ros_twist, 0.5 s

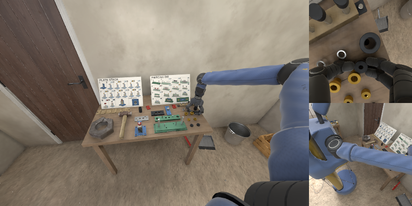R 754 -569 802, -1 -1 -100, -60 -80 1, 26, tips 0 -26 158, 15 22 160, -15 22 160. Base. Head -14 38. Camera 140 -29 1499, 76 -19 -62, -24 -97 0

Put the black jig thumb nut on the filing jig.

twist: {linear: {x: 0.003, y: -0.009, z: 0.004}, angular: {x: 0.00, y: 0.00, z: 0.00}}
gripper: {position: 0.010}
thumb: {thumb_x: 0.000, thumb_y: 0.005, thumb_z: -0.001}
index: {index_x: 0.000, index_y: -0.007, index_z: 0.000}
middle: {middle_x: 0.000, middle_y: -0.006, middle_z: -0.002}
cmd_vel: {linear: {x: 0.000, y: 0.000}, angular: {z: 0.000}}
head: {pan: 0.00, tilt: 0.00}
